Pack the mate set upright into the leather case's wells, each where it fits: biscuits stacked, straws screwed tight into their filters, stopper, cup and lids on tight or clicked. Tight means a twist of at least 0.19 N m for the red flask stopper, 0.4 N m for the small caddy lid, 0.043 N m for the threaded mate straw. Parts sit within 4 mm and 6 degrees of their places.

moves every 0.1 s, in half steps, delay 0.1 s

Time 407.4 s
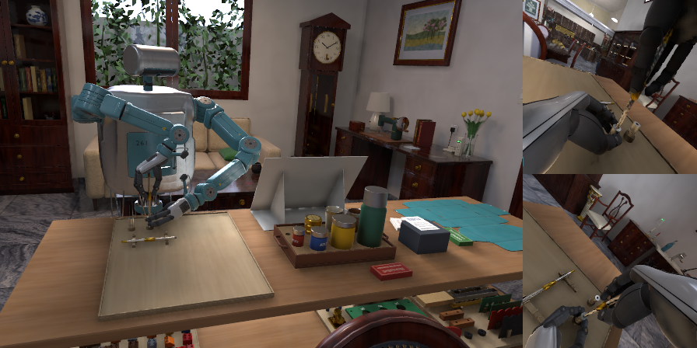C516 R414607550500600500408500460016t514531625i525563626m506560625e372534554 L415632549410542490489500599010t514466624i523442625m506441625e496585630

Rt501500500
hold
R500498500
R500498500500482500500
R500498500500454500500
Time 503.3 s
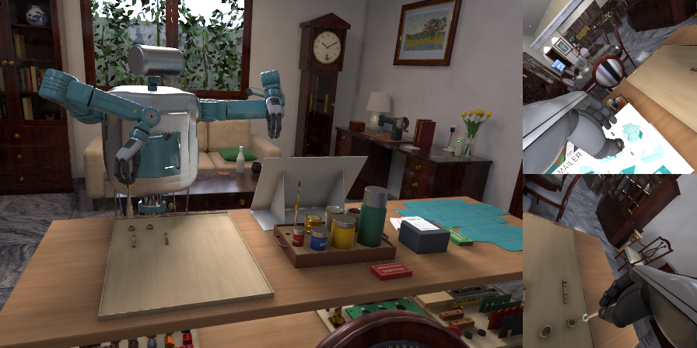C516 R399596545500600500447500415002t514535624i523548623m506556626e347524548 L517560595500600500472500596028t515474624i523432626m507432625e521545682

L500500500
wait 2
B501501500
B503507501
B506518503
B511530506
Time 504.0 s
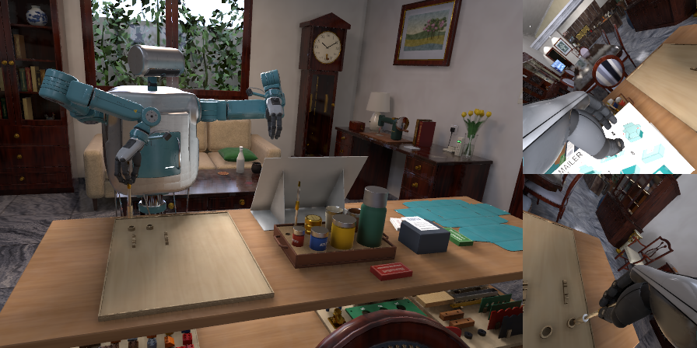C516 R400596545501600500447501415002t514535624i523548623m506556626e349524548 L518559595501600500472500596028t515474624i523432626m507432625e522545682

B515540508
B518548509
B521554510
B522558511
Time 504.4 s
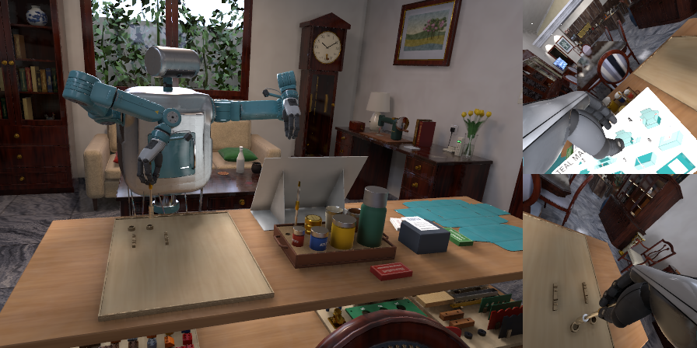C516 R420596547501600500449501414002t514535624i523548623m506556626e368524549 L537560600501600500470500595028t515474624i523432626m507432625e539545687

B522559512
Rt499512496m499488494 B522558511
B521555510
B518549509
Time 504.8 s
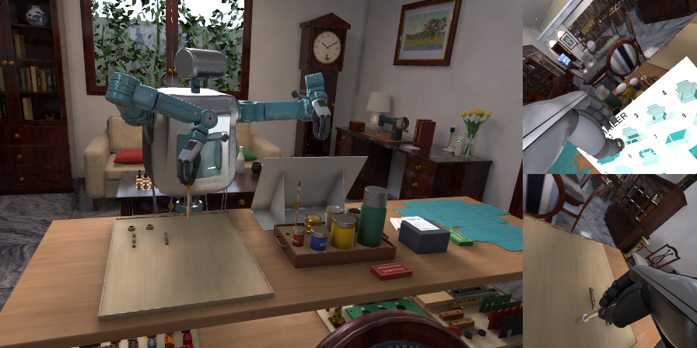C516 R452596552500600500452500412002t514535624i523548623m506556626e400524551 L567560609500600500466500594028t515474624i523432626m507432625e565545695

B515541508
B512531506
B508521504
B504509502
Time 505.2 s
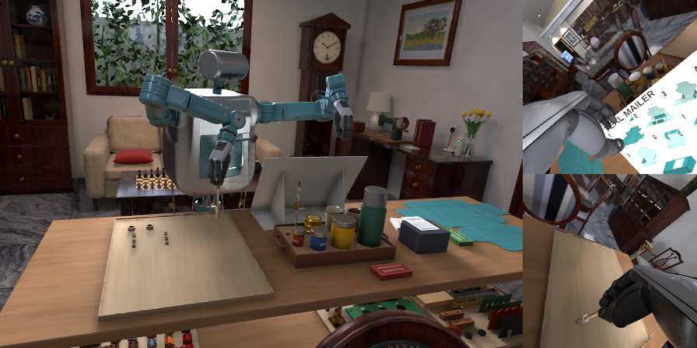C516 R476596556500600500454500411002t514535624i523548624m505556626e424524554 L589560616500600500464500593028t515474624i523432626m507432625e586545703

hold
hold
hold
hold
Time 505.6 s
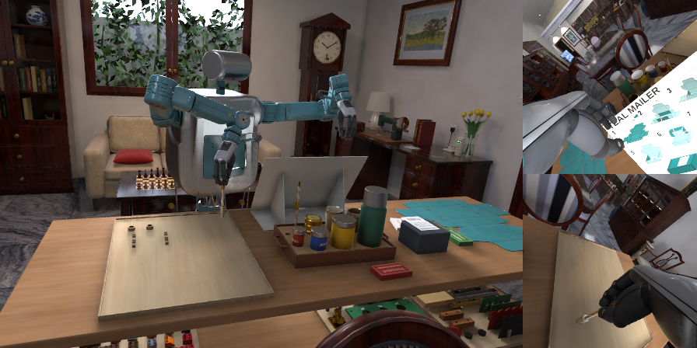C516 R476596556500600500454500411002t514535624i523548624m505556626e425524554 L590560616500600500464500593028t515474624i523432626m507432625e586545703

hold
hold
R522494493500492500500
R549486483500482500500
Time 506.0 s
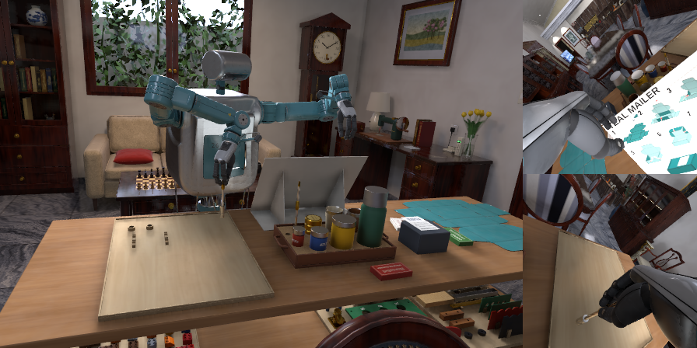C516 R477596556500600500454500411002t514535624i523548624m505556626e425524554 L590560616500600500464500593028t515474624i523432626m507432625e586545703

R581478474500468500500
R601474467500456500500
R613474464500448500500
R617476462500444500500t497511496e545500516
